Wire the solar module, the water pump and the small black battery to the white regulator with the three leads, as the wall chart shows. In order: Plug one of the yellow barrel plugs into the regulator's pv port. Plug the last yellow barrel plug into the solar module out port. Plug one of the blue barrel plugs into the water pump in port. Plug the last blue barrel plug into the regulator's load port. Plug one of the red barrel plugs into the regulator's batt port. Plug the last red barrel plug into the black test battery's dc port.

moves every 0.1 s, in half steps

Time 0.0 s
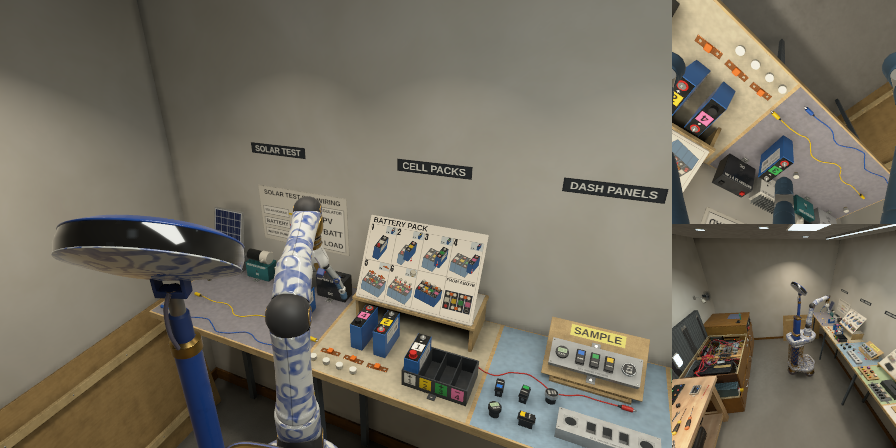C526 R475691521500600501403500522142t500418647i571541647m429541647e468652443

hold
R500506500t500506500i495497500m505497500
R500516500t500512500i490494500m510494500
R500516500t500511500i490494500m510494500
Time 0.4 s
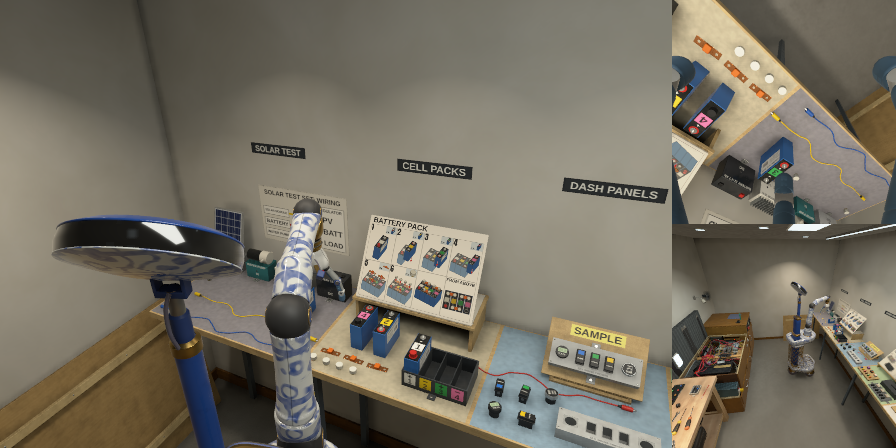C526 R475693521500600500403500522130t500427647i563536647m437536647e468652443

Rt500509499i491495499m509495499
Rt500506500i491495500m509495500
Rt500505500i490495500m510495500
Rt500506500i496498500m504498500
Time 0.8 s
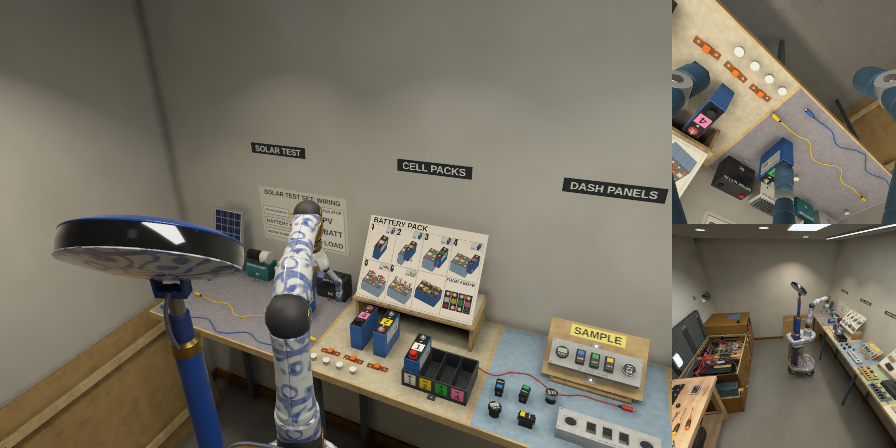C526 R475693521500600501403500522108t500435647i552530647m448530647e468652443

Rt500507500i496498500m504498500 B500501500
Rt500503500i497498500m503498500 B502505499
Rt500511501i479487498m521487498 B504511497
R498500501t500499500i499499500m501499500 B507518495
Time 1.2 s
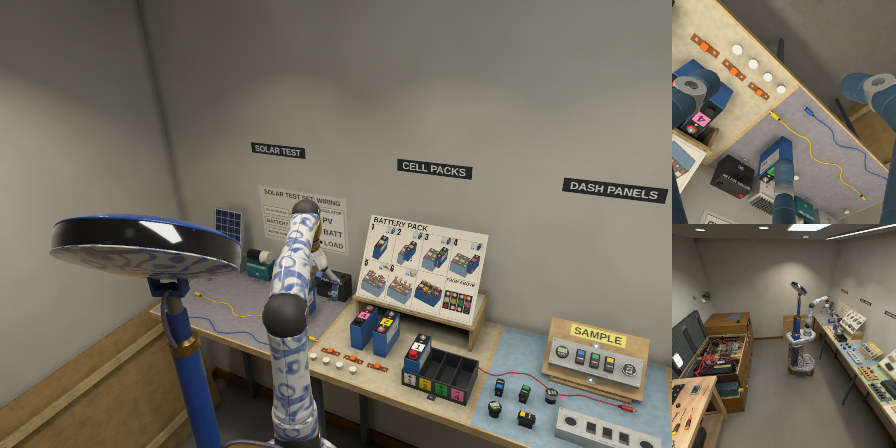C526 R473693522500600501403500523085t500444647i541524646m459524646e466652444

Rt500504500i497498500m503498500 B509524494
Rt500498499i509506500m491506500 B511531492
B513537491
Ri505503500m495503500 B516543489
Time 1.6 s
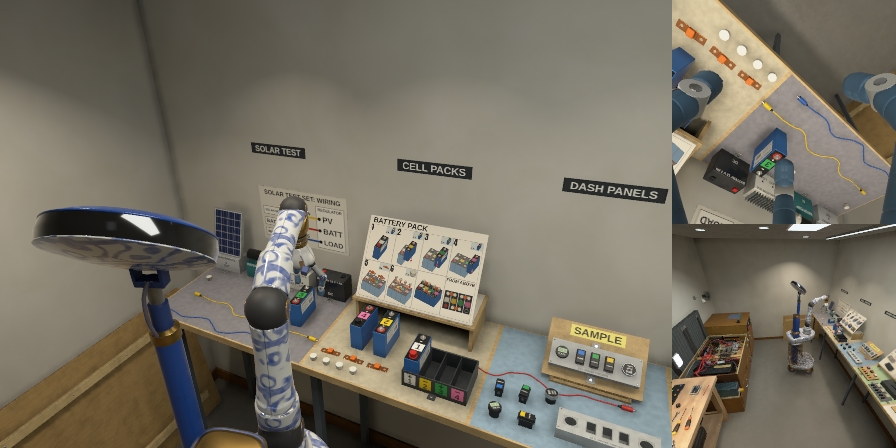C526 R463693530500600501403500525096t500443647i548528647m452528647e455652451

B518548488
B520552486
B521556486
B523561485
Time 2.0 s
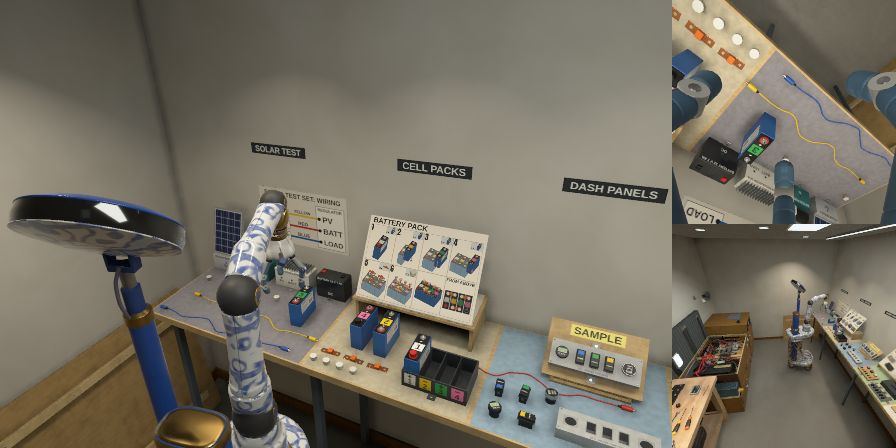C526 R450693541500600501404500528098t500443646i549529647m451529647e438652464

B524564484
B525567483
B526568482
B526570482
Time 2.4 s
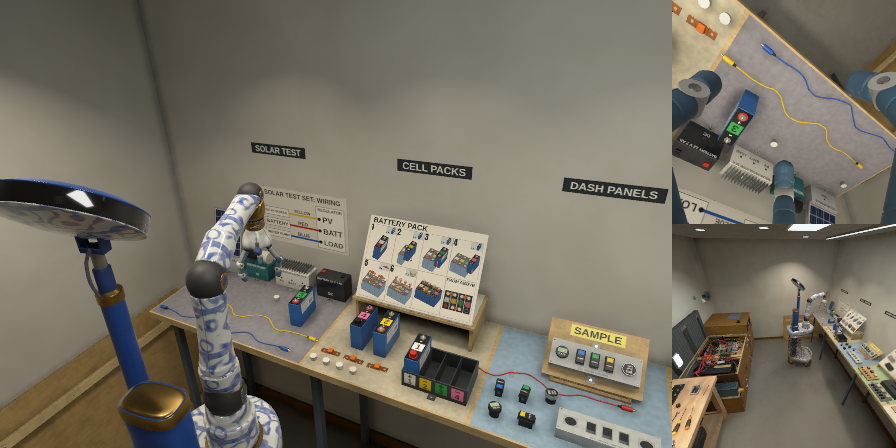C526 R429693561500600501406500534098t500443646i549529647m451529647e415652482

B527570482
B527570482
B526569482
B525568483
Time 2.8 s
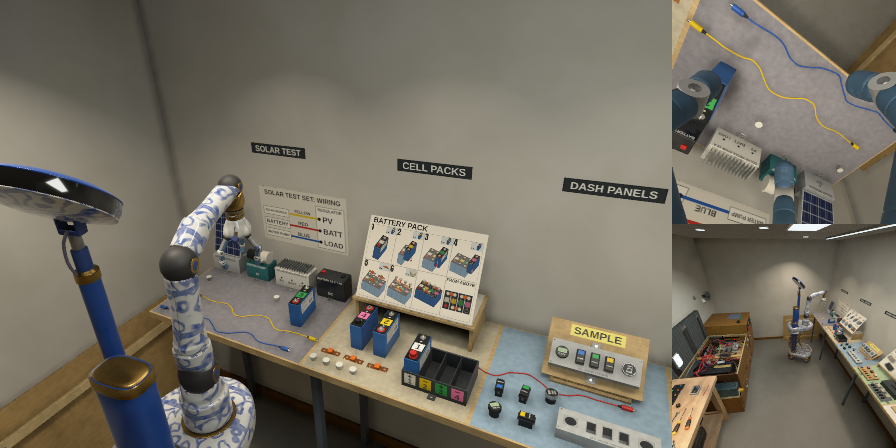C526 R411693580500600500408500539098t500443646i549529647m451529647e393652502

B525567483
B524564484
B523561484
B521557485
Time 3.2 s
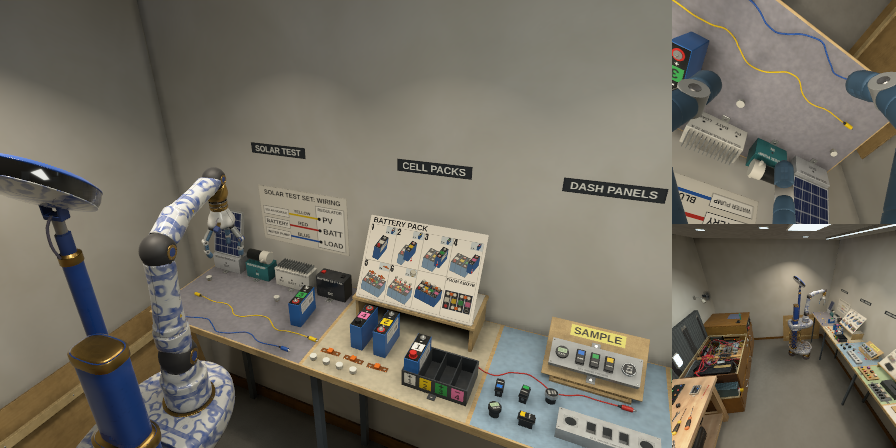C526 R395693598500600501410500543098t500443646i549529647m451529647e373652521

B520553486
B518548488
B516542490
B513537491
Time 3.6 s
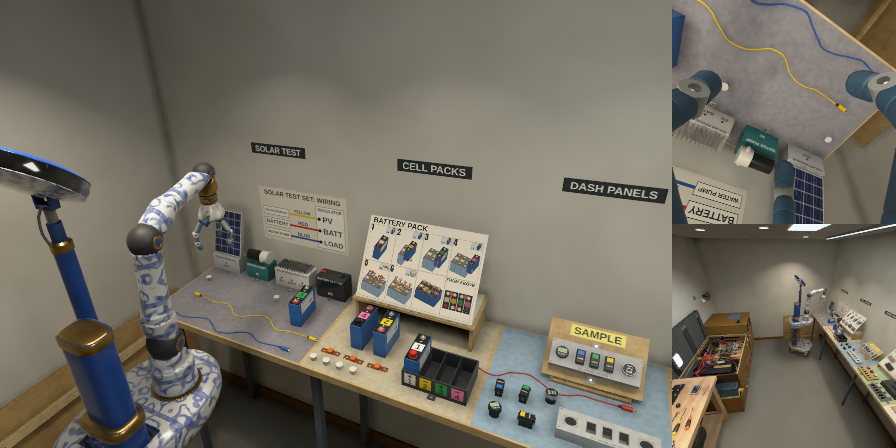C526 R383693612500600500411500546098t500443646i549529647m451529647e358652536

B511531492
B509525493
B507518495
B504511497
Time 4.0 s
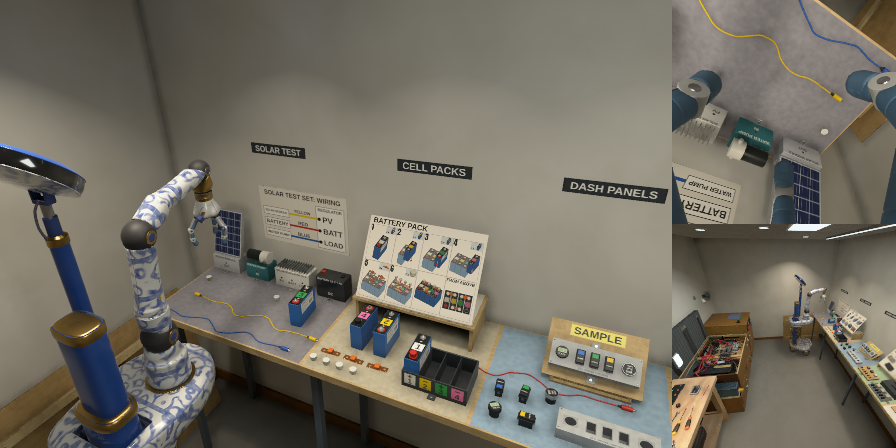C526 R379693618500600500412500547098t500443646i549529647m451529647e351652545

hold
hold
hold
hold
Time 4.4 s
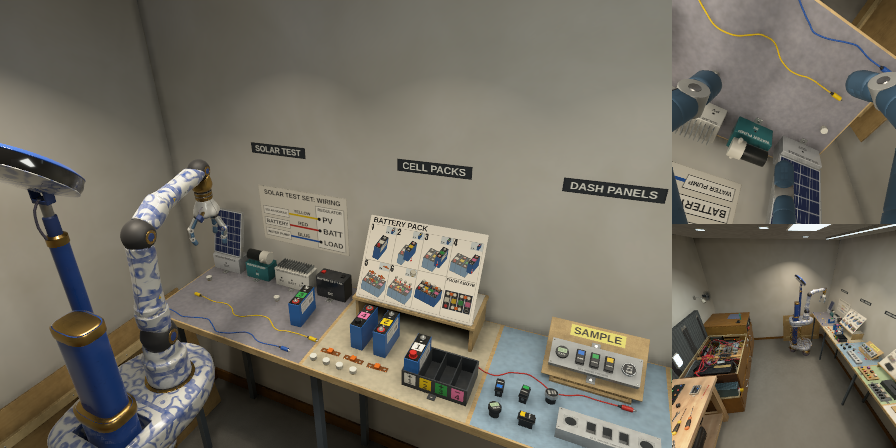C526 R378693619500600500412500547098t500443646i549529647m451529647e350652545

hold
R528504495
R557508491500498500500
R585520489
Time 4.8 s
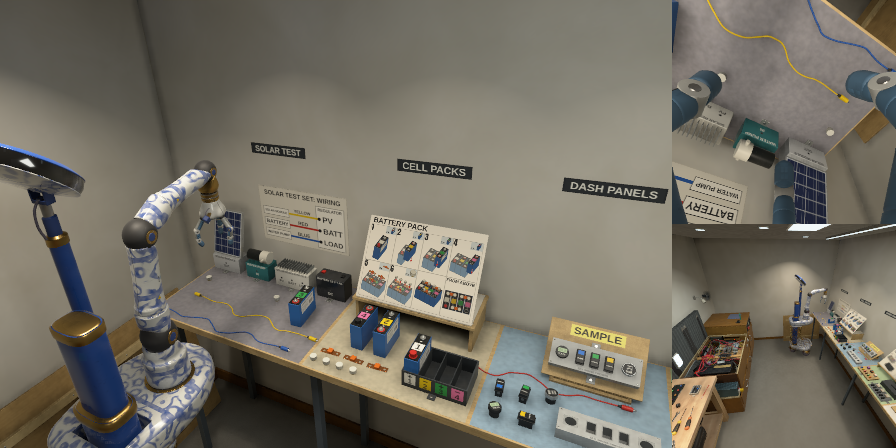C526 R386694618500600500412500547098t500443646i549529647m451529647e351652546

R597530488500498500500
R603540486500496500500
R602546485
R599552484499496498500
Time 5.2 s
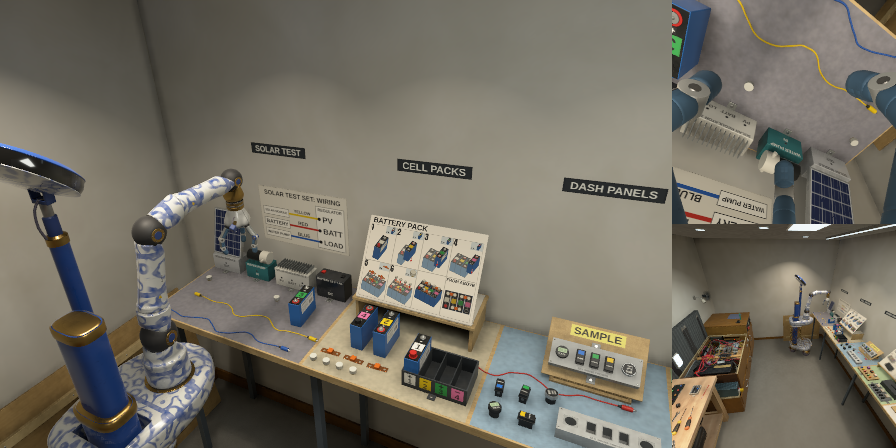C526 R407703615499600500411499545098t500443646i549529647m451529647e356653552

R596556486499496498500
R595560489500496497500
R594562488500496497500
R591564487
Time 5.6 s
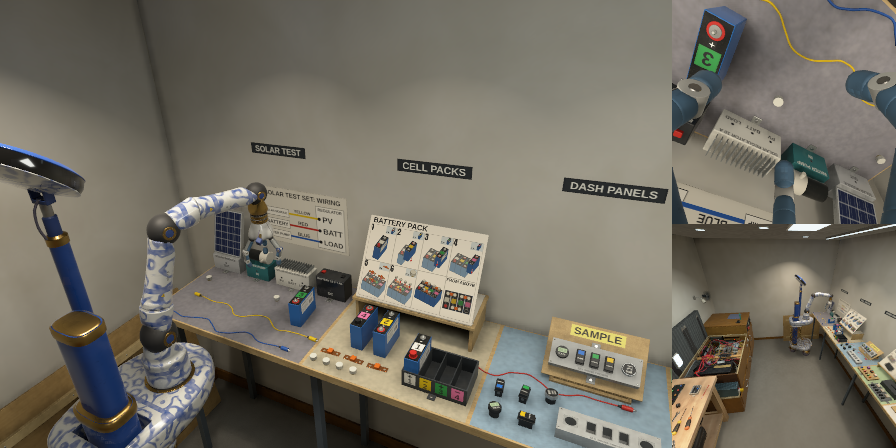C526 R426716612500600500409500542098t500443646i549529647m451529647e363656560

R588570487502496499500
R582576488
R576578490
R560576492
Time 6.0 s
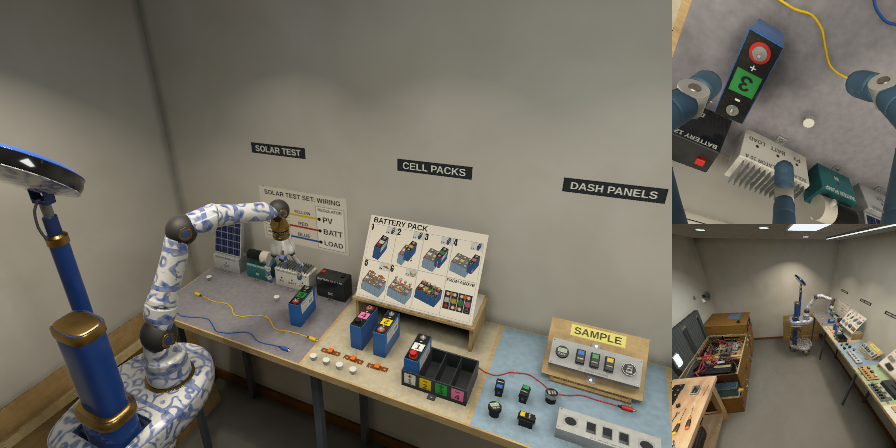C526 R443731610499600500409499541098t500443646i549529647m451529647e373661567

R541568496
R519542499
R506516498499500498500
R500500500
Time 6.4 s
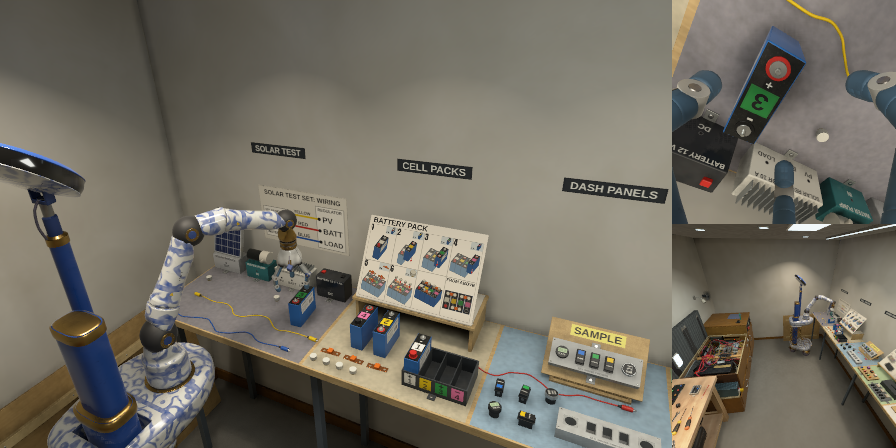C526 R447739609500600500409500541098t500443646i549529647m451529647e377663570

hold
R501500504
R508506514
R514516524
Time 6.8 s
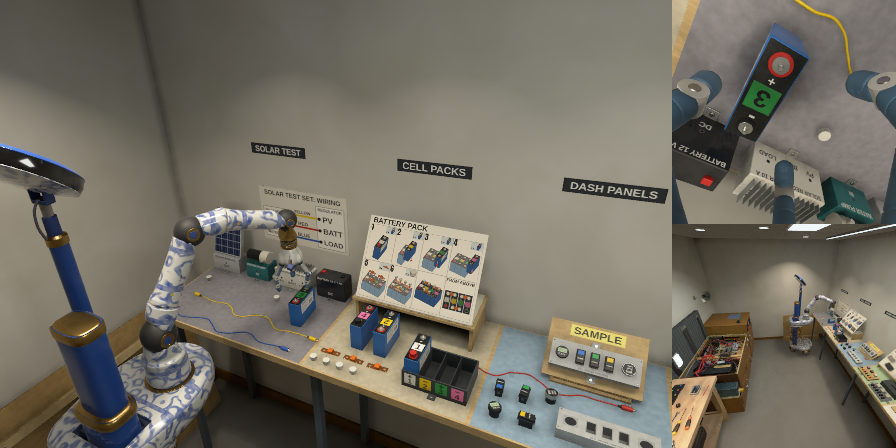C526 R448739611500600500409500541098t500443646i549529647m451529647e378664571

R516532530
R515544528
R509552520
R505558511
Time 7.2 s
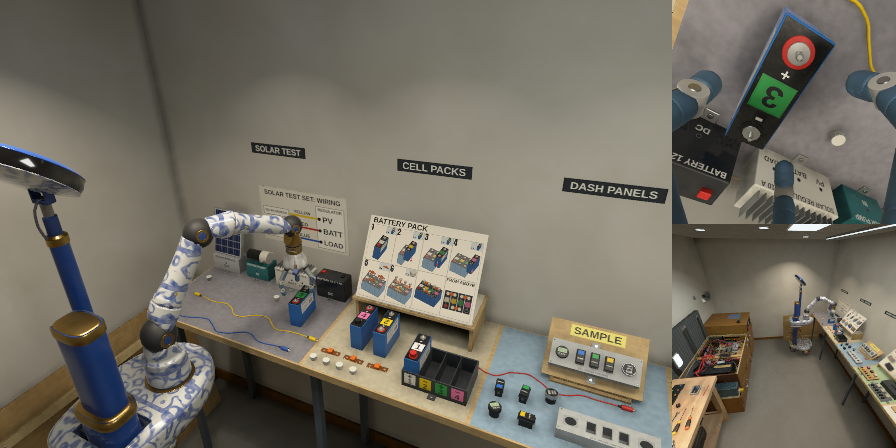C526 R451749616500600500409500541098t500443646i549529647m451529647e382668576

R502558503
R501554502
R500544500e502508513
R500534500
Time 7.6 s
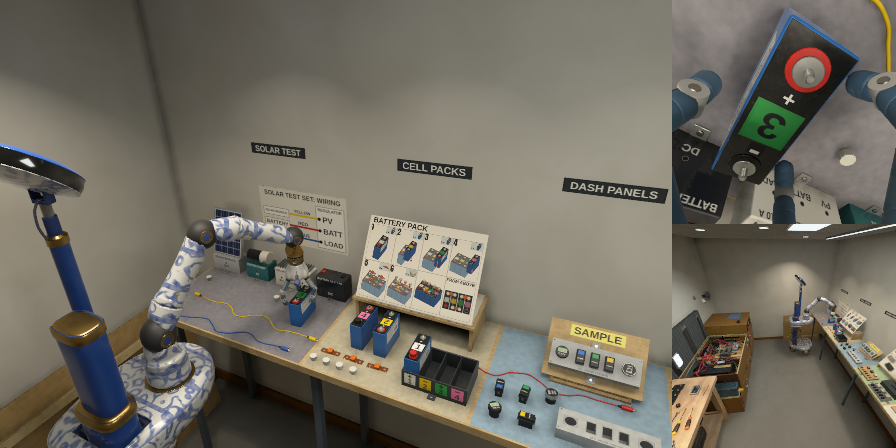C526 R451759617500600500409500541098t500443646i549529647m451529647e384670578

R500518500
hold
hold
hold
Rt500507500i496497500m504497500
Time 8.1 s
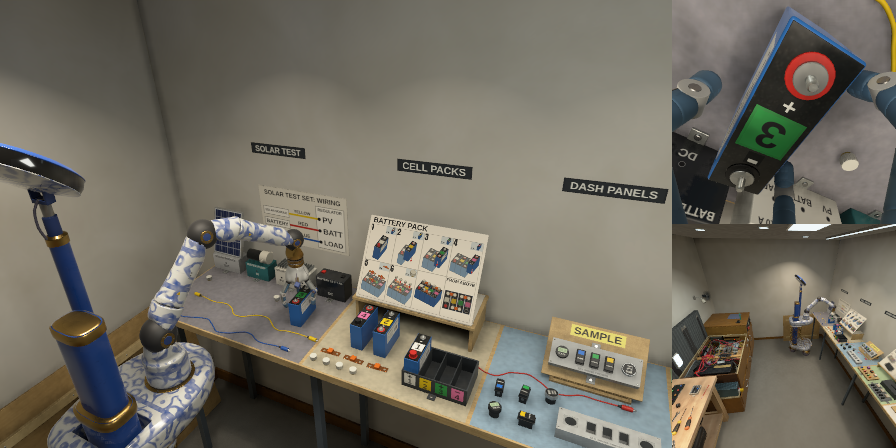C526 R451761617500600500409500541098t500443646i549529647m451529647e385671579

Rt500513500i491495500m509495500
Rt500512500i490494500m510494500
Rt500510500i490494500m510494500
Rt500511500i490494500m510494500
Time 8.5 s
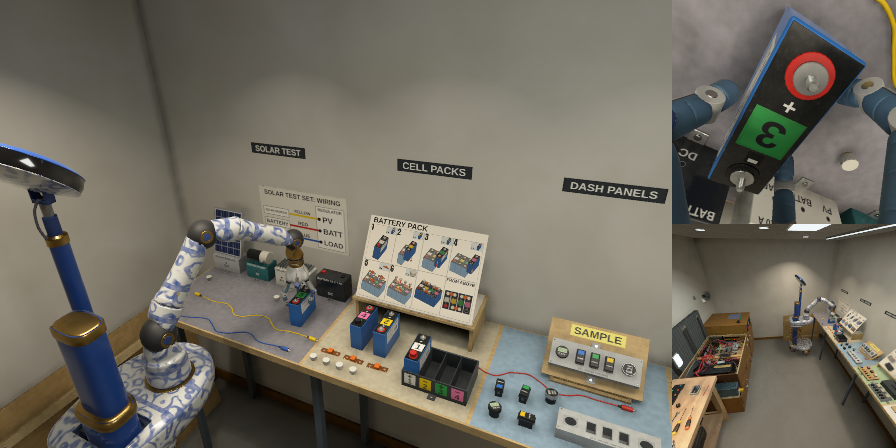C526 R451761617500600500409500541072t500457647i538522647m462522647e385671579

Rt500511500i489494500m511494500
Rt500503499i496498499m504498499
Rt500512497i485491495m515491495
Rt500523491i473483487m527483487
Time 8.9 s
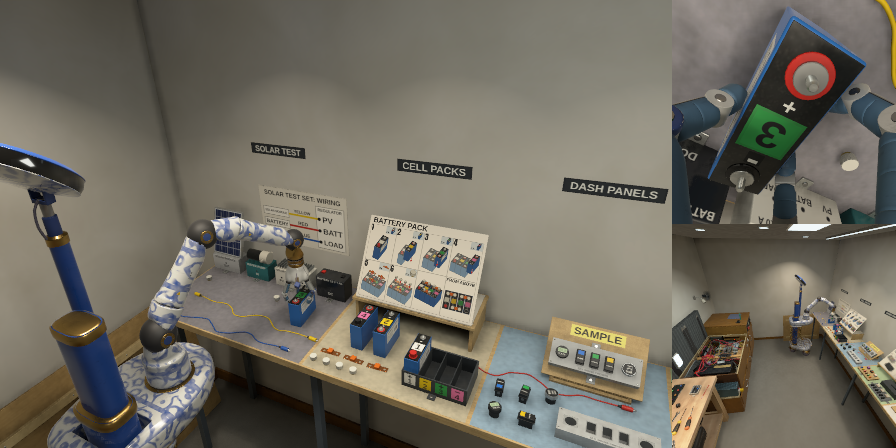C526 R451761617500600500409500541054t500462646i528518645m472519645e385671579

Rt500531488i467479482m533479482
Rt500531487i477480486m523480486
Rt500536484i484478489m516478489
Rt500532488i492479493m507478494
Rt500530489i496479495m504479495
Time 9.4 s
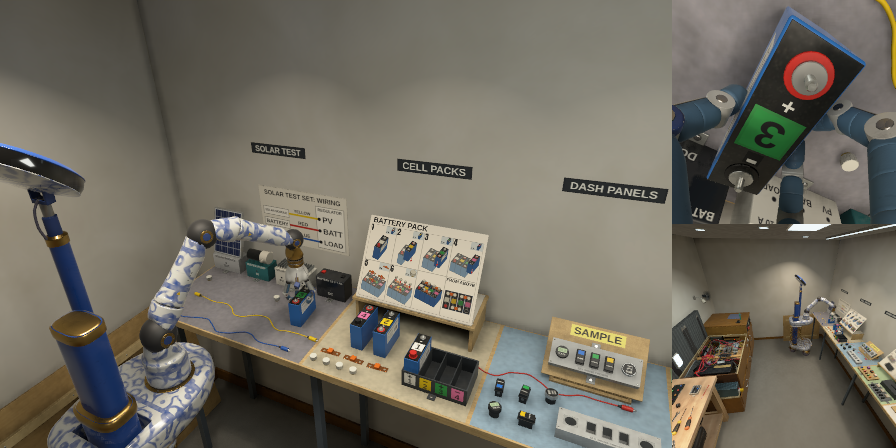C526 R451761617500600500409500541038t500463646i514517642m486517642e384671579

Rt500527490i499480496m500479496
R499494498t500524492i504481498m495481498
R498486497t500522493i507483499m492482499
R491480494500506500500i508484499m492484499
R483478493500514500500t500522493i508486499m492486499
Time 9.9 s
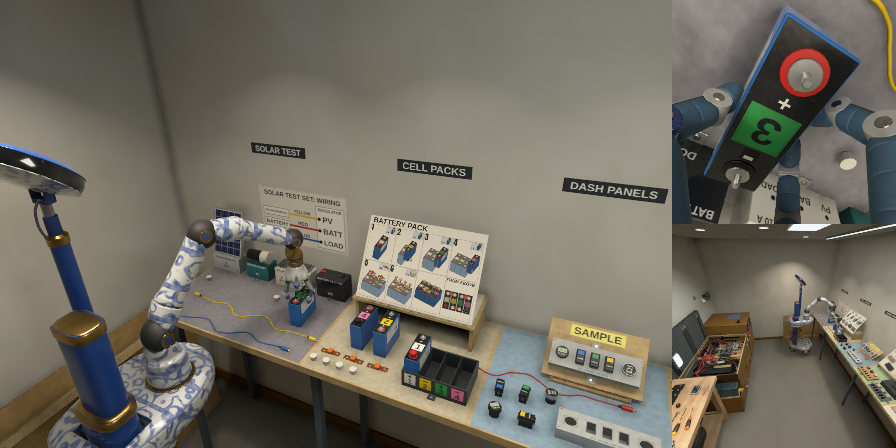C526 R450760616500600500409500542041t500460647i517515643m483514643e384670578

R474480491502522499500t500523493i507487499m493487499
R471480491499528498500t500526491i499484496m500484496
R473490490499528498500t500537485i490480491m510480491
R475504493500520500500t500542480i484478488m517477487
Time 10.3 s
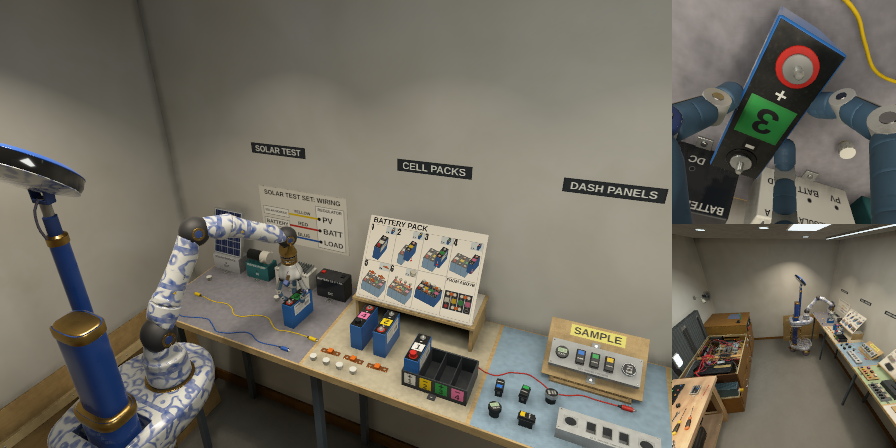C526 R445757614501600500418501557046t500459647i522513644m477515644e379666576

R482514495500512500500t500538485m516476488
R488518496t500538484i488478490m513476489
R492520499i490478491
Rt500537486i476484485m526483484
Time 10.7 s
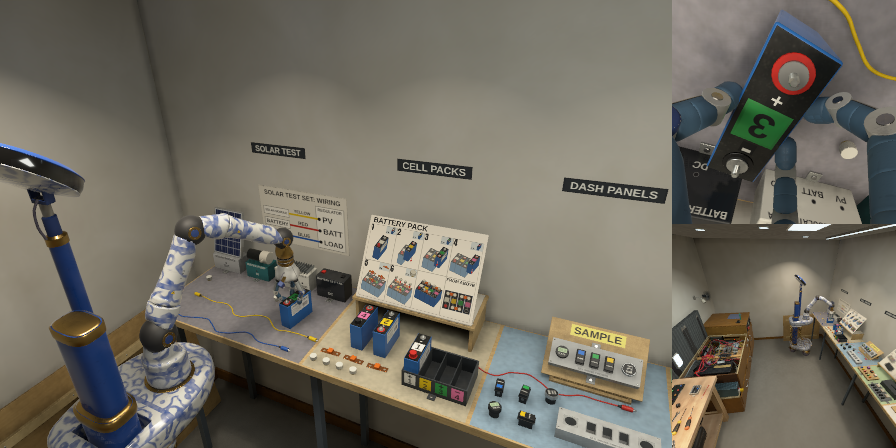C526 R443758614502600500421502561043t500459647i518513643m479513644e377665575

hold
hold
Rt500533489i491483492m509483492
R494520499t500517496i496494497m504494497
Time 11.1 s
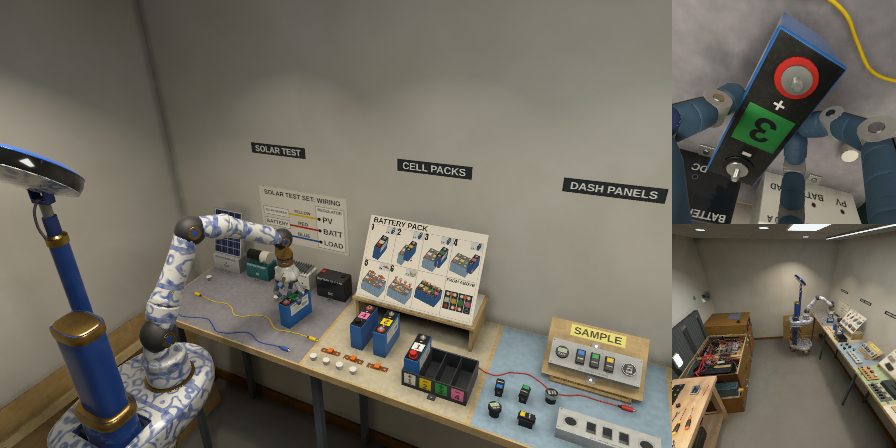C526 R443758614503600499421502561033t500461646i508515640m492515640e377665576

Rt500499500i502500501m498500501
Ri503500501m497500501
R498512501501500504500t500499500i505500502m496500502
Rt500499500i504501501m496501501
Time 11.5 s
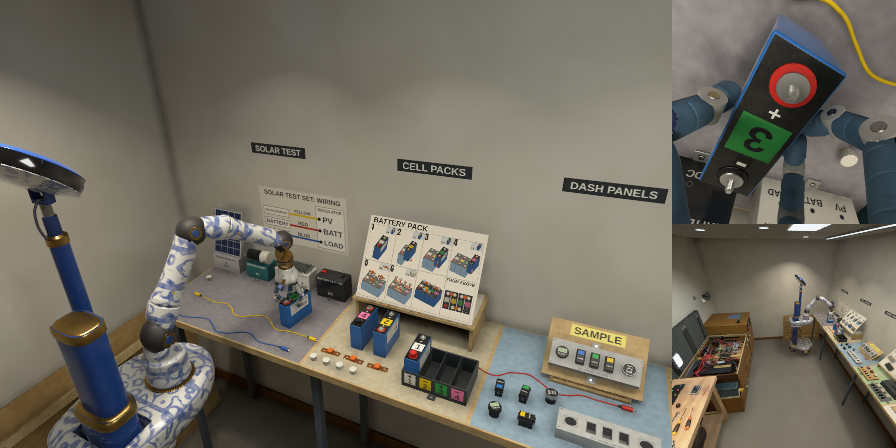C526 R442761614501600499421501561037t500457646i509516640m490516641e378666576

Rt500499500i504501501m496501501
Rt500493500i517506504m483506503
Rt500485500i526509505m474509505
Rt500484500i528510504m472510504
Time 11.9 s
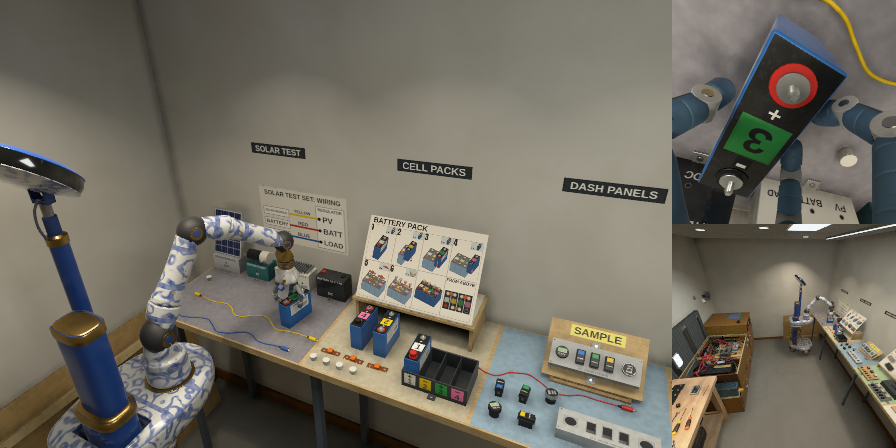C526 R442761614500600500421500561059t500450646i524520644m476520644e378666576

Rt500492500i521506502m480506502
Rt500499500m488503501
Rt500504500i506501500m494501500
R500492500t500505500
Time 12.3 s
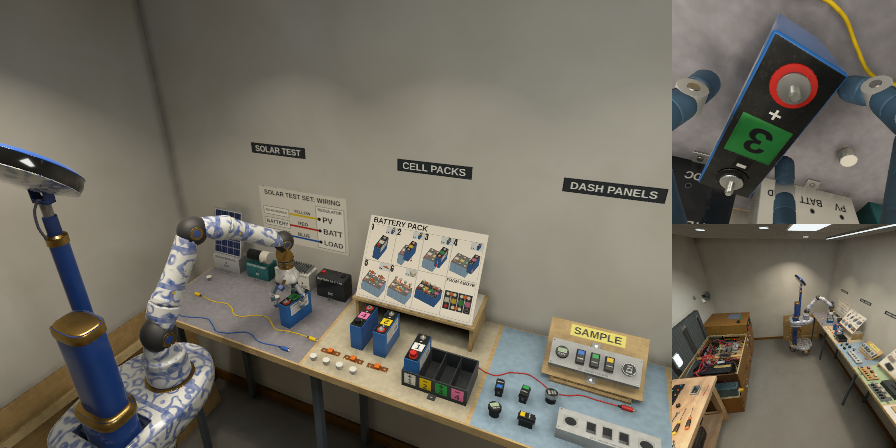C526 R442761614500600500421500561091t500442646i544526646m456526647e378666576

R500478500t500505500
R500462500t500503500
R500448500
R500442500
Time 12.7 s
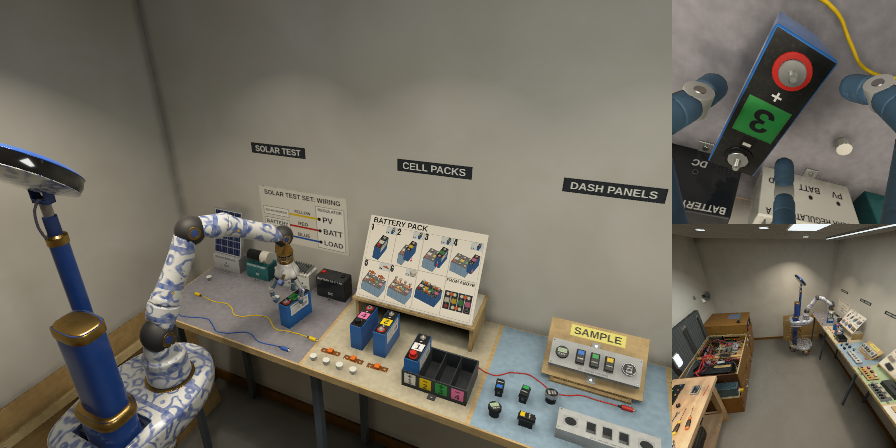C526 R443754614500600500421500561089t500447646i545526646m454527646e377665574

R500440500
R500452500
R500476500
hold
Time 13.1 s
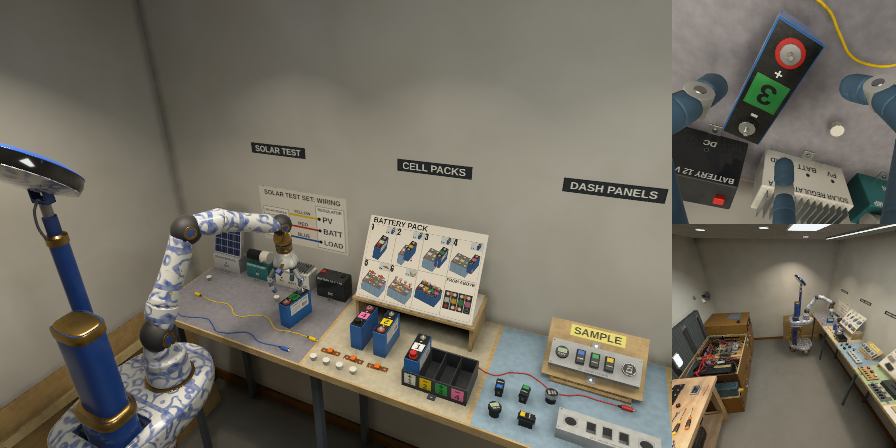C526 R442744614501600500421501561089t500447646i545526646m454527646e375663572

hold
hold
R506490484500512500500t500506500i495497500m505497500
R513480469500526500500t500511500i490494500m510494500
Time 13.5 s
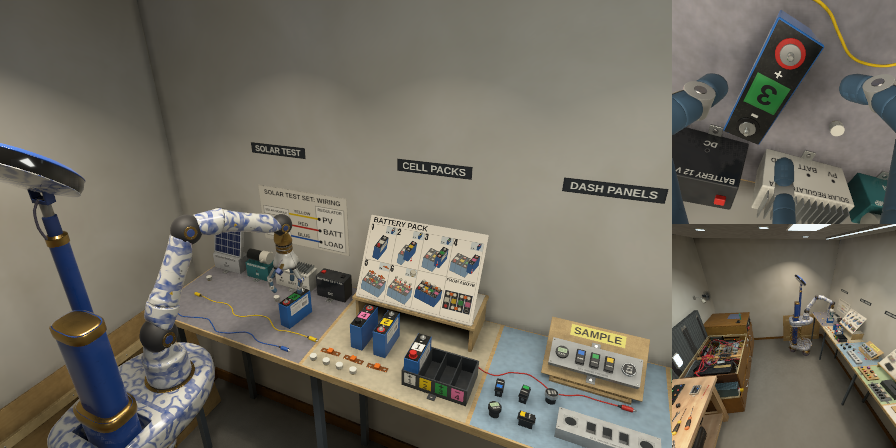C526 R443744613500600500423501564087t500448646i545526646m455526646e375663572

R517478461500532500500t500512500i489494500m510494500
R518484463500534500500t500512500i490494500m510494500
R519490465500536500500t500512500i490494500m510494500
R519496465500536500500t500512500i490494500m510494500
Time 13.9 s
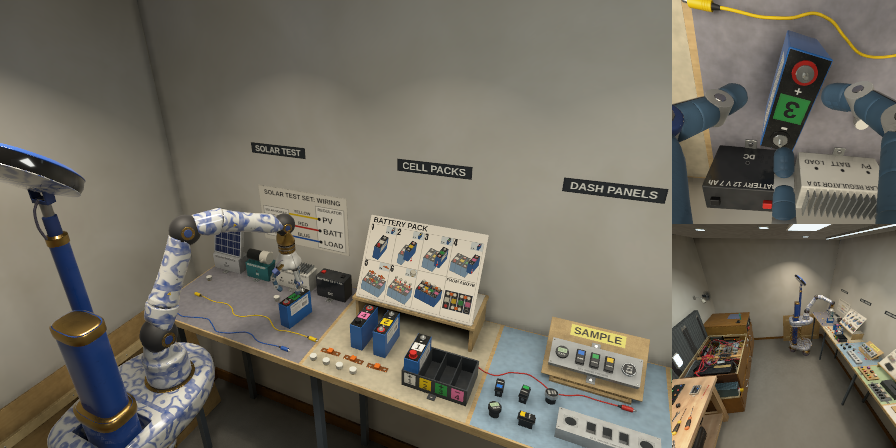C526 R446740605500600500441500580058t500464647i532519646m467519647e375662569

R519500467500534500500t500512500i490494500m510494500
R518502470500534500500t500512500i490494500m510494500
R518504470500534500500t500512500i490494500m510494500
R518506470500536500500t500507500i490494500m510494500
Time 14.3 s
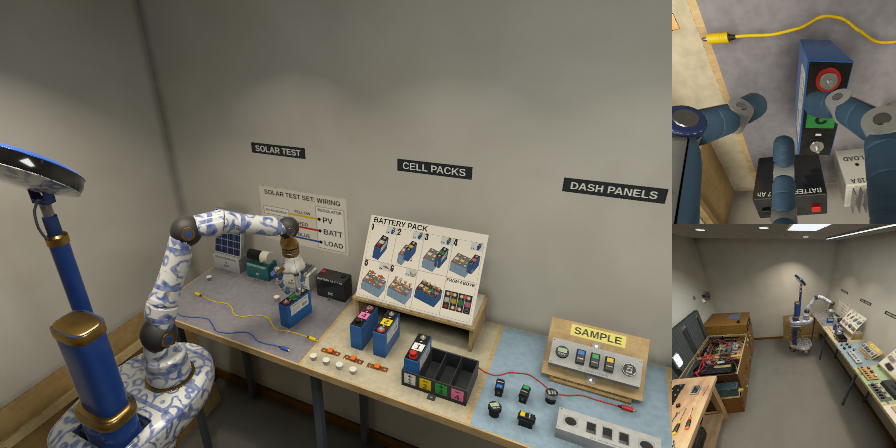C526 R450741598500600500462500593030t500479647i521512647m479512647e376662569

R516510471498536501500t500505500i496498500m505497500
R515512472498534501500t500503500i496497500m505497500e504506509
R513512474500534500500t500509497i490494495m510494495
R513514474499534498500t500501500i498499500m502499500
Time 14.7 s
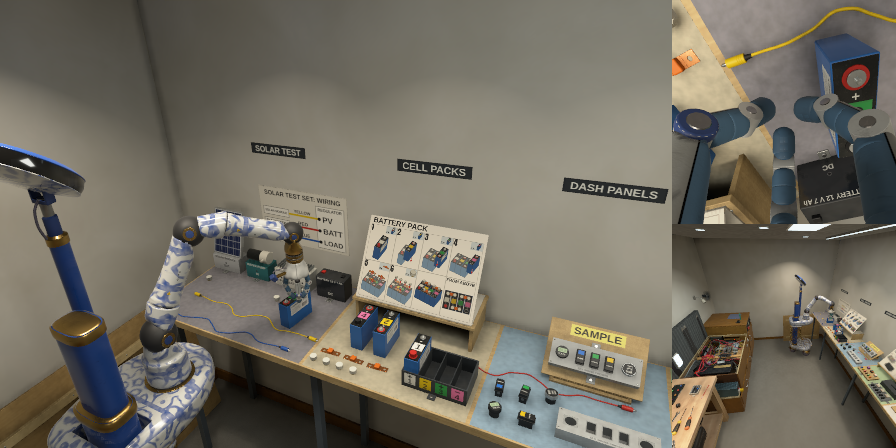C526 R454743593500600500487500599014t500485646i513507646m487507646e378663570

R512520475499534498500
R512524479500536500500
R509526481500536500500
R506530484500534500500
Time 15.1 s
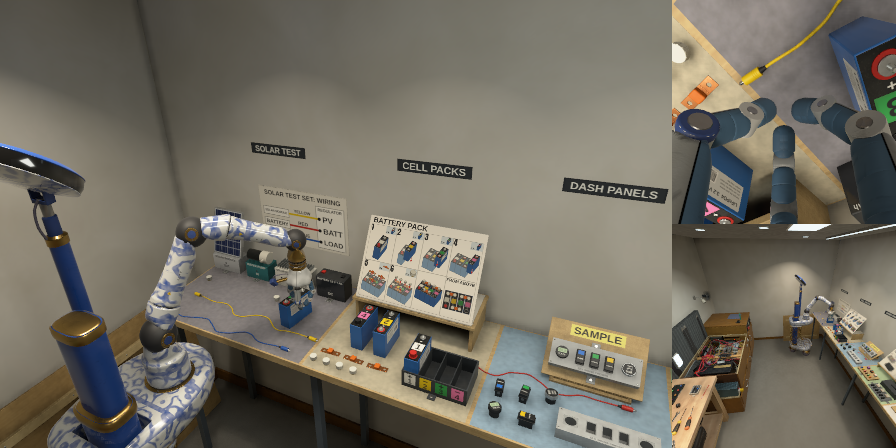C526 R456748588500600500513500599014t500485646i513508646m487508647e380664571

R502534489500534500500
R500538493500534500500
R499540496499534498500
R496544498499534498500
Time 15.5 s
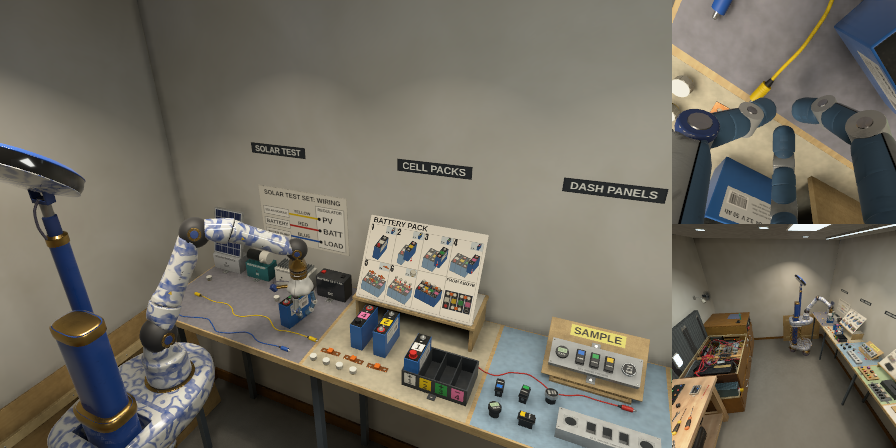C526 R456756586500600500537500593015t500485647i513508646m487508647e381666573

R493552500500532500500
R491558501500528500500
R491556501500516500500
R492550503
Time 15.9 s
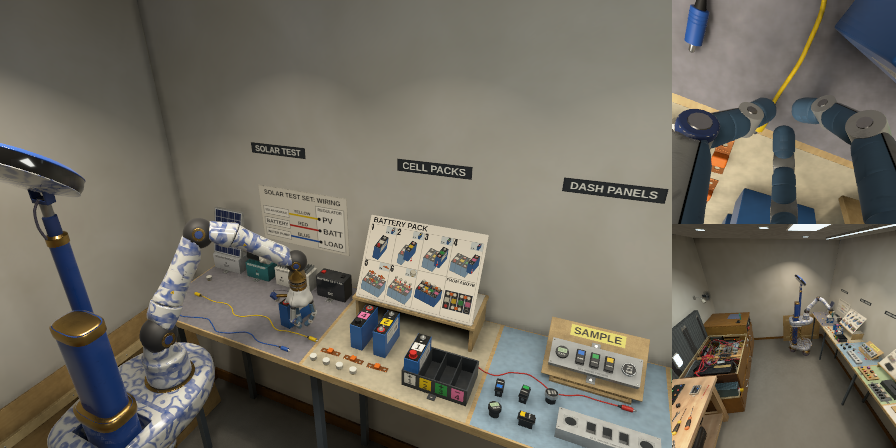C526 R455767586500600500554500584015t500485647i513508646m487508647e383669577

R494534502
R498516501
R498504501
hold
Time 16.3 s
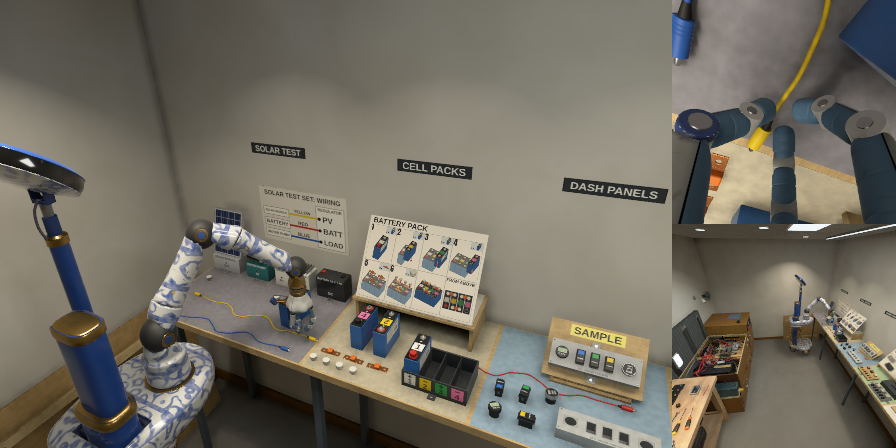C526 R454772587500600500554500584015t500485647i513508646m487508647e384670578

R500500500
hold
R502500499
R509508496500502500500
R519516492
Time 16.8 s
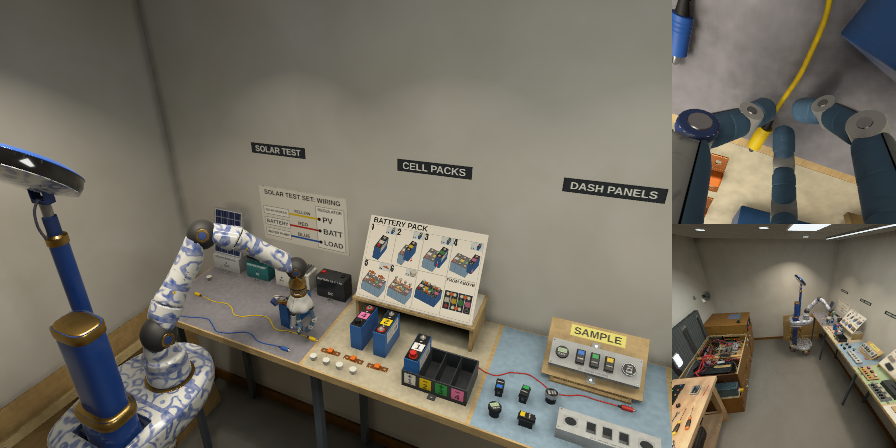C526 R455773586500600500554500584015t500485647i513508646m487508647e385670578

R520524491500502500500
R515526494e515518511
R506524498
R502518499
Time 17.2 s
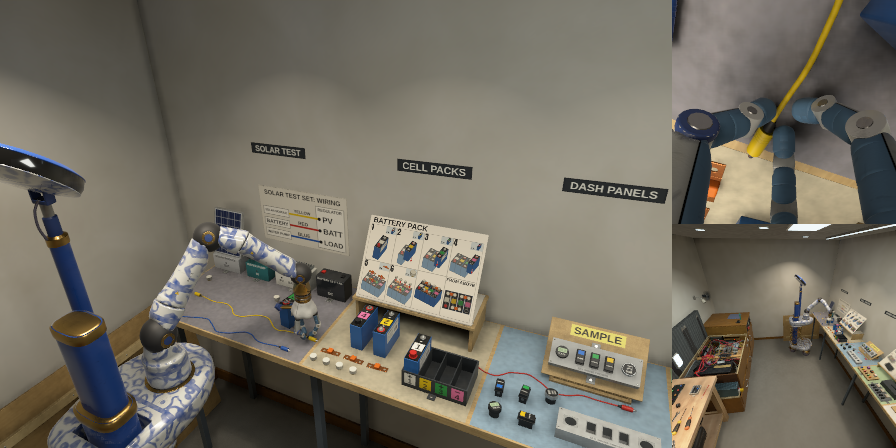C526 R458778585500600500555500584015t500485647i513508646m487508647e388674580

hold
R499506498
hold
hold
Rt500504500i496497500m504497500
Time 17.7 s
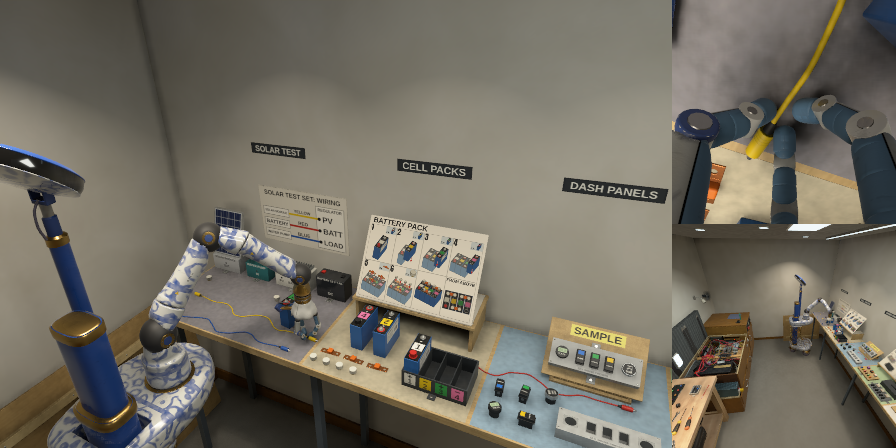C526 R458778585500600500555500584015t500485646i513508646m487508646e389674580

hold
Rt500505500
Rt500505500i496498500m504497500
Rt500505500i496497500m504497500
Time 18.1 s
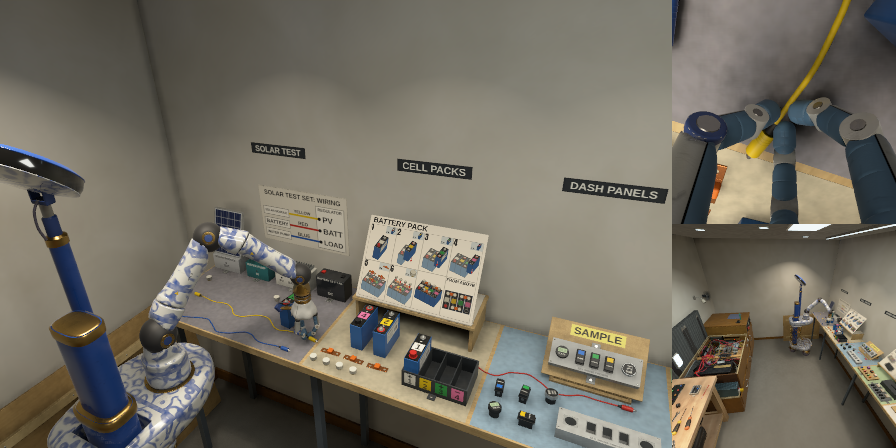C526 R458778585500600500555500584007t500488647i510506647m491506647e389674580

Rt500506500i495497500m504497500
Rt500507499i494496499m505496499
Rt500502499i493496499m506496499
Rt500502498i492495498m507495498
